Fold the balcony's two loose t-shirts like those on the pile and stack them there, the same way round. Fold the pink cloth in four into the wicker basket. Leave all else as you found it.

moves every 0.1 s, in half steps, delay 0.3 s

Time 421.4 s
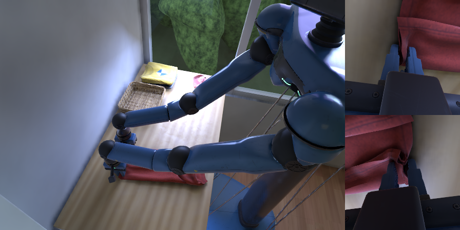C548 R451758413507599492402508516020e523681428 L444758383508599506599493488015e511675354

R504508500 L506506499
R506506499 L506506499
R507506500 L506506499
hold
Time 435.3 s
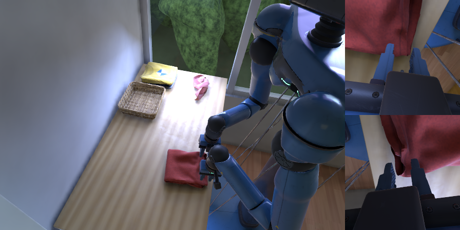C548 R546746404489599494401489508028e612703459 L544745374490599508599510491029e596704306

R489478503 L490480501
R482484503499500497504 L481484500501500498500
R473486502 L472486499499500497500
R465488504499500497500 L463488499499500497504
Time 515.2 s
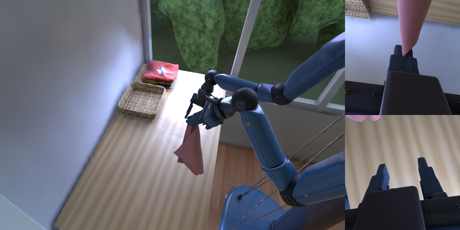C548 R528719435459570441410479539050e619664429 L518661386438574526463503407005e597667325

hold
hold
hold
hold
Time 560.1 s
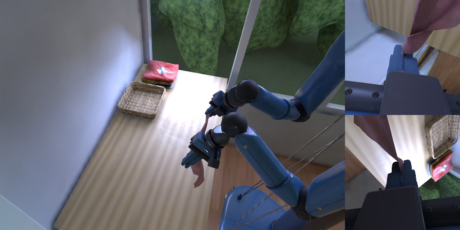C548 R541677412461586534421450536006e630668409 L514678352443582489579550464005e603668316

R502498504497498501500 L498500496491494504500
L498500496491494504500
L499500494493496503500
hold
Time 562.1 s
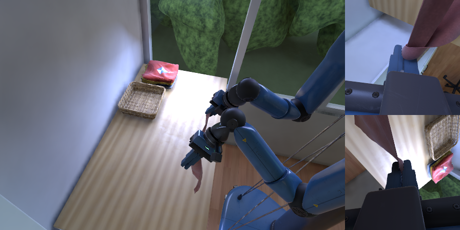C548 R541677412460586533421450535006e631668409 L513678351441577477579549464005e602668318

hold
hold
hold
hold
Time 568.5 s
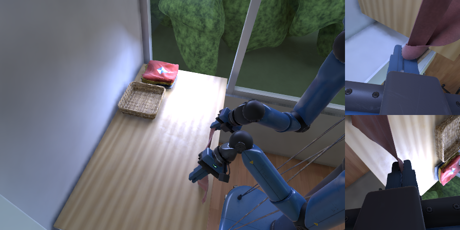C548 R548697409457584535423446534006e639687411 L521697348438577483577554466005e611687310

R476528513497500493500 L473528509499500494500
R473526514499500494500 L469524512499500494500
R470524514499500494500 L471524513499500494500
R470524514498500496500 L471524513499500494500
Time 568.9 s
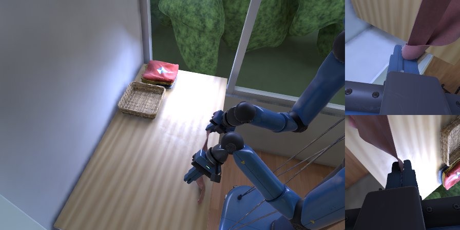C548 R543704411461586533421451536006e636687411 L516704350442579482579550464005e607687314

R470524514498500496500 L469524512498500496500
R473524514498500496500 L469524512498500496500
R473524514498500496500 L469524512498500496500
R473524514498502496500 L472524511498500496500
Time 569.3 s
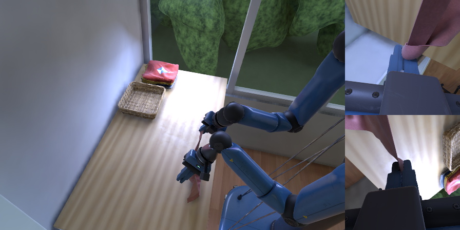C548 R537709413464588532419454536006e632686410 L510709353445581481581546464005e603687317

R470524514498500496500 L472524511500500496500
R472524515498500496500 L469526512500500496500
R473524514499500497500 L470526510498500496500
R473524514500500496500 L472524511
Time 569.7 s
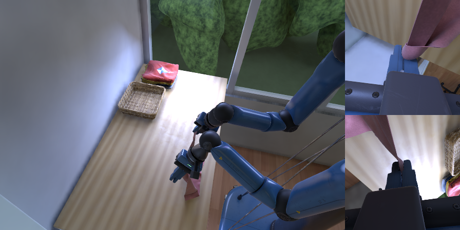C548 R530715416467590530417458537006e625685410 L503715356448583480582543463005e596685322

R473522514499500497500 L472524511499500497500
R479520511499500497500 L476518509
R483514508499500497500 L484512507499500497500
L492508502
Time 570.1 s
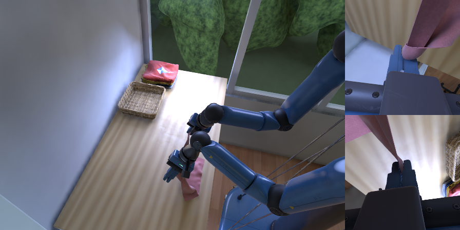C548 R525720419470591529416460537006e621684410 L498720358449583478583541462005e592684324

hold
hold
R502500501
hold
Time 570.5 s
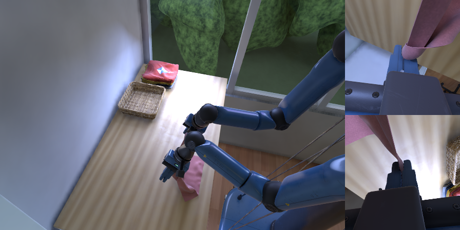C548 R522722420471591529416461538006e617683410 L494722360451584478584539462005e588683327

hold
hold
hold
hold
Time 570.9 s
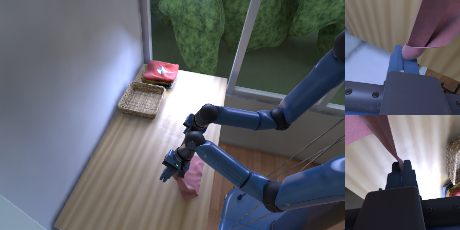C548 R522722420471591529416461538006e617683410 L495722360451584478584539462005e588683327

hold
hold
hold
hold
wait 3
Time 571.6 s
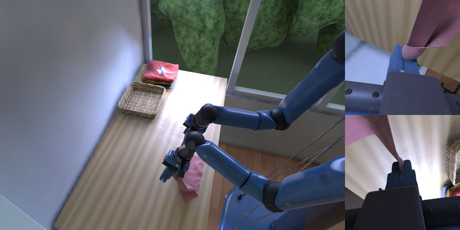C548 R522722420471591529416461538006e617683410 L495722360451584478584539462005e588683327

hold
hold
hold
hold
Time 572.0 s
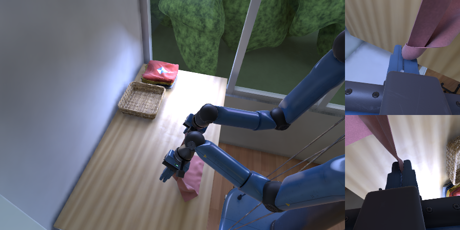C548 R522722420471591529416461538006e617683410 L495722360451584478584539462005e588683327

hold
hold
hold
hold
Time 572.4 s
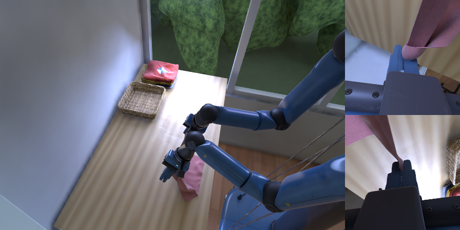C548 R522722420471591529416461538006e617683410 L495722360451584478584539462005e588683327

hold
hold
hold
hold
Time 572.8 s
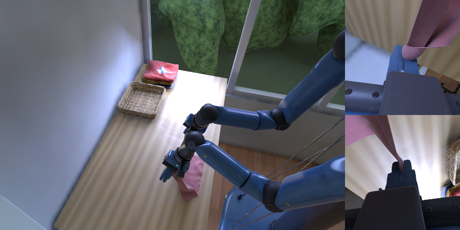C548 R522722420471591529416461538006e617683410 L495722360451584478584539462005e588683327

hold
hold
hold
hold
hold
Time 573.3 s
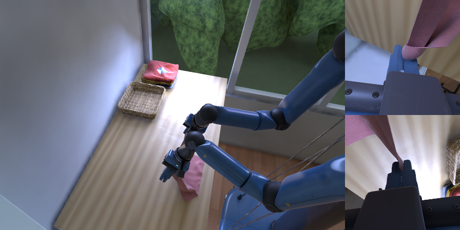C548 R522722420471591529416461538006e617683410 L495722360451584478584539462005e588683327

hold
hold
hold
hold
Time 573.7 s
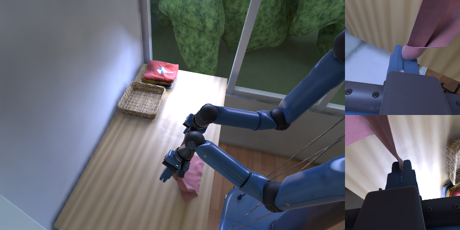C548 R522722420471591529416461538006e617683410 L495722360451584478584539462005e588683327

hold
hold
hold
hold
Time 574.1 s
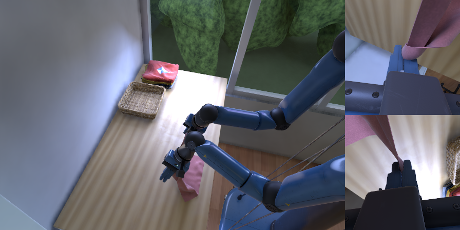C548 R522722420471591529416461538006e617683410 L495722360451584478584539462005e588683327

hold
hold
hold
hold
hold
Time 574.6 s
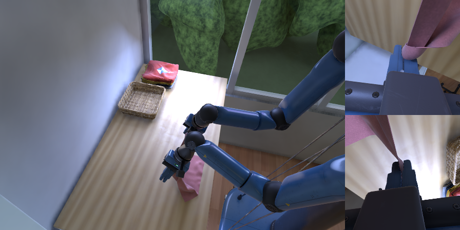C548 R522722420471591529416461538006e617683410 L495722360451584478584539462005e588683327

L501498498
R504498500 L504498498 B502500500
R507498500 L506500499 B503501500
R509500501 L508500498 B505501500
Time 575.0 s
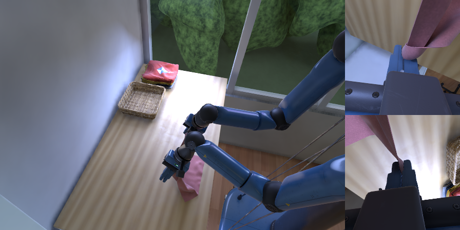C548 R522722420471591529416461538006e617683410 L495722360451584478584539462005e588683326

R512502500 L509502496 B506501500
R515500498 L514502497 B507501500
R517500499 L517500496 B508501500
R520500498 L519498495 B510501500
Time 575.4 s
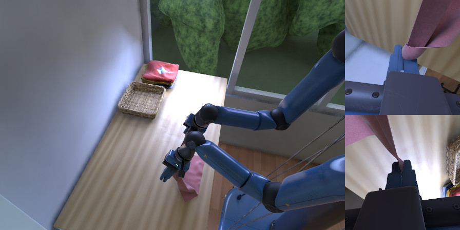C548 R522722420471591529416461538006e617684411 L495722360450584478584539462005e588684326

R523500497 L522500495 B511502501
R524500499 L522502495 B511502501
R525500497 L522502495 B512502500
R528500496 L526500495 B513502500
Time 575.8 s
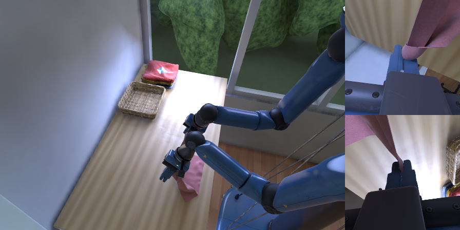C548 R522722420471591529416461538006e617684411 L495722360450584478584539462005e587684325

R530500497 L529500494 B514502500
R532500498 L529500494 B515502500
R532500498 L532500494 B516503500
R533500497 L532500494 B516503500
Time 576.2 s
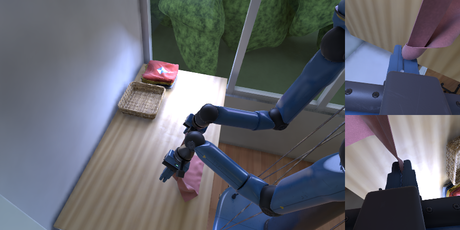C548 R522722420471591529416461537006e617685412 L495722360450584478584539462005e586685324

R531500496 L530502493 B516502501
R534500495 L532500494 B516502501
R535500496 L535500493 B516503500
R534500498 L534500495 B516503500
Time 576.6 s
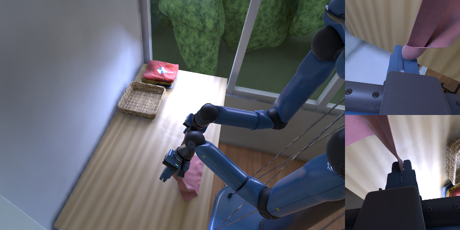C548 R522722420471591529416461537006e616687415 L494722360450584478584539462005e583687321

R533500497500502500500 L532500494 B516503500
R533500497 L530500493 B516502500
R533500497 L530500493 B516502500
R533500497 L532500494 B515502501
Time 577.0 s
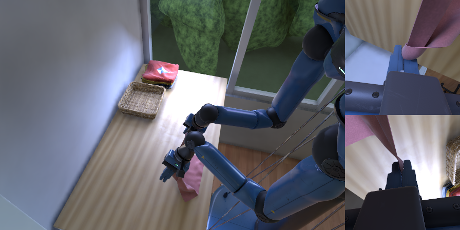C548 R522722420471591529416461537006e616687416 L495722360450584478584539462005e581687319

R530500497 L531502496 B514503501
R530500497 L528500493 B514502500
R528500496 L526500492 B513502500
R525500497 L525500494 B512502500
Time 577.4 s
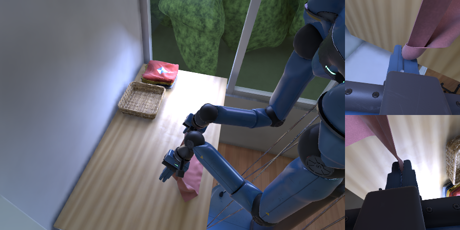C548 R521722420471591529416461538006e615687418 L494722360451584478584539462005e579687317

R523500497 L524500496 B511502500
R523500497 L521500496 B510502500
R520500498 L518500497 B509501500
R517498499 L517500496 B508501500
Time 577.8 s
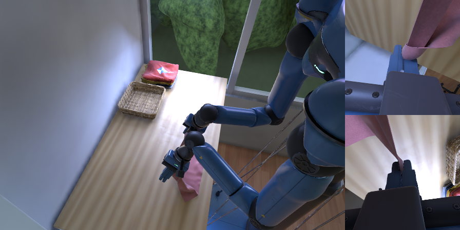C548 R521722420471591529416461538006e615687421 L494722360451584478584539462005e576687314

R514498499 L515500495 B507501501
R512500500 L511500497 B505501500
R510500499 L507500497 B504501500
L507500497 B503501500
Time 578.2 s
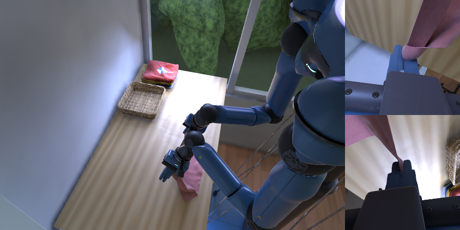C548 R521722420471591529416461538006e614687422 L494722360451584478584539462005e574687312

R504500500
hold
hold
L502498501
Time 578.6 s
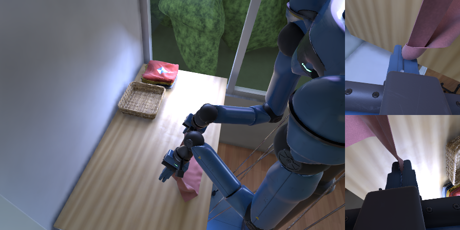C548 R521722420471591529416461538006e614686423 L494722360451584478584539462005e572687311

R500500500 L500500500
hold
R494504501498500499500 L496504500499500497500
R489508503498498496500 L491508499500500496500
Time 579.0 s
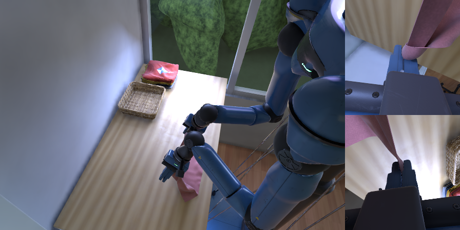C548 R521722420471591529416461538006e614686423 L494722360451584478584539462005e572687311

R481514505499498494500 L486514501500498493500
R474518505498498492500 L479520504499498490500
R471522506496498491500 L476522504499500490500
R471522506496498491500 L477522503499500490500
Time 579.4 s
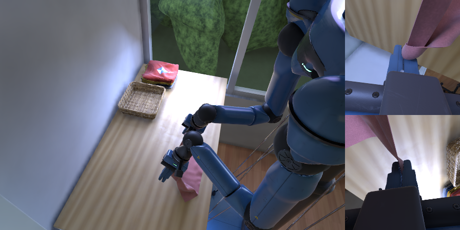C548 R520723420472592528415463538006e612686423 L493723360452585478585538462005e572687312

R472522504495496492500 L477524503499498490500
R472522504495496492500 L477522503499498490500
R472522504496498491500 L480522502499498490500
R472522504496498491500 L477522503499498490500
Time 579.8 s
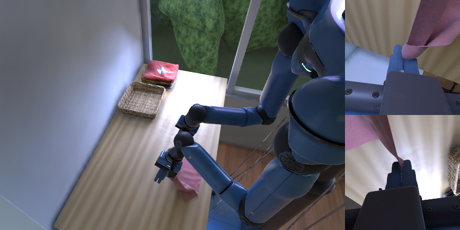C548 R514728421478594525412469537006e605687420 L488728361459588477587531463005e568687317

R472522504495498490500 L477524503500498488500
R472522504495498490500 L478524501498498487500
R475522503496498491500 L478524501497498489500
R475524503496498491500 L477524503499498490500
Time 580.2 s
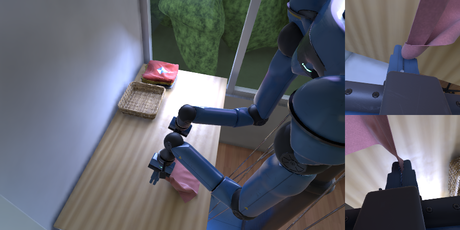C548 R507734422484596521410477536006e594687419 L483734361467591475591523464005e561687323

R475524503496498491500 L480524502499500490500
R475524503496498488500 L480524502497500489500
R476524501496498488500 L478524501497498489500
R474524500496498491500 L478524501498498487500
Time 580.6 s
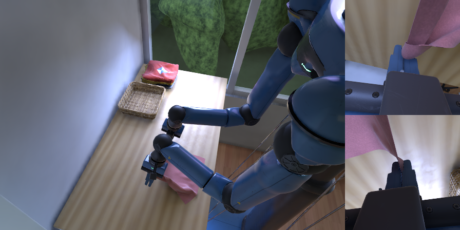C548 R501739423492598518408486535006e584686419 L478739362476593474593514465005e554686328

R474524500496498491500 L478524501498498487500
R476526501495498490500 L478524501497498489500
R477526503494498487500 L483526501498498487500
R477526503495498485500 L483526501498498485500
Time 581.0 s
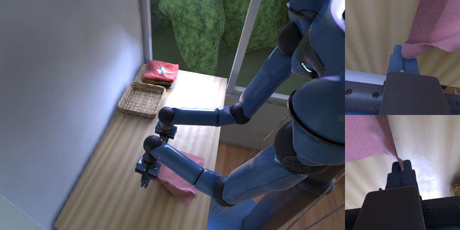C548 R496744423499599515406494534006e576684418 L474744362484595472594506466005e548684332

R478526501494498482500 L483526501497498482500
R478526501494498482500 L483526501498498480500
R481520500495498485500 L486522501499498483500
R488514500496498491500 L490516501499498490500
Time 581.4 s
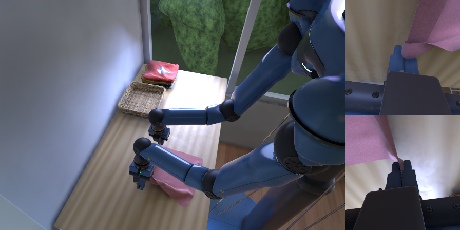C548 R491750424509599512406505533006e564679419 L470750362494595470594496468005e539680337

R494508501498498496500 L497508501500500496500
hold
R503498499500500500500
hold
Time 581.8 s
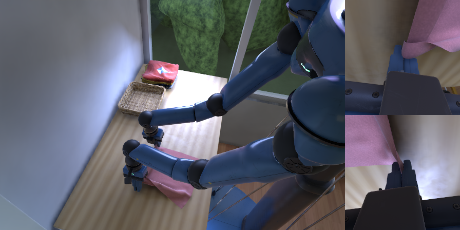C548 R486755424520598508406516531006e551672419 L466755363506595469594483469005e528674342

hold
hold
hold
hold
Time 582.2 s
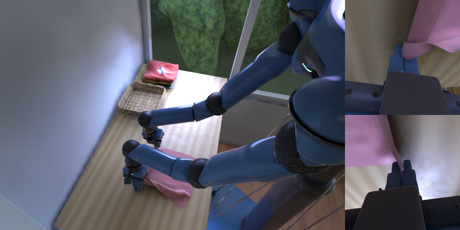C548 R487755424520598508406517531006e550672420 L467755363507595469593483469005e527674342

L500498500
hold
hold
hold
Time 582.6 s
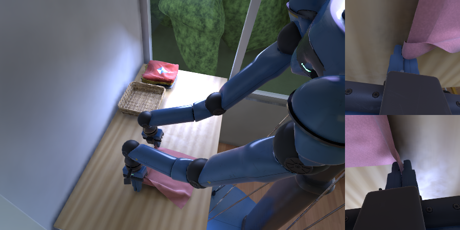C548 R487756424520598508406517531006e550672420 L466755363507595469593483469005e527674342

hold
hold
hold
hold
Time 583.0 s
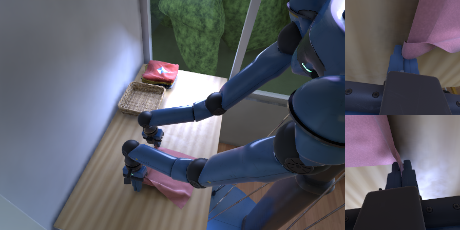C548 R486756424520598508406517531006e550672419 L466755363507595469593483469005e527674342

hold
hold
hold
hold
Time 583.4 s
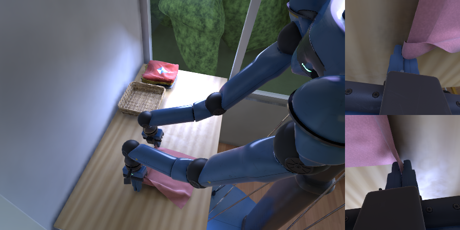C548 R487755424520598508406517531006e550672420 L466755363507595469593483469005e527674342

hold
hold
hold
hold
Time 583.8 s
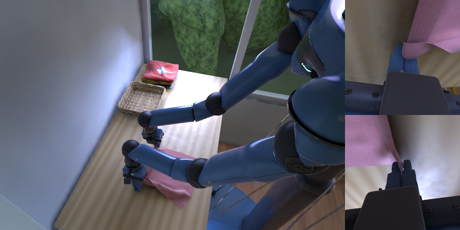C548 R487756424520598508406517531006e550672420 L466755363507595469593483469005e527674342

hold
hold
hold
hold
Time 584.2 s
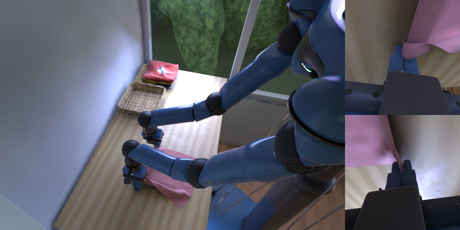C548 R487756424520598508406517531006e550672419 L466755363507595469593483469005e527674342

hold
hold
hold
hold
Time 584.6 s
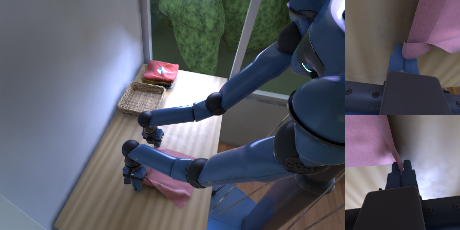C548 R487756424520598508406517531006e550672420 L466755363507595469593483469005e527674342

hold
hold
hold
hold
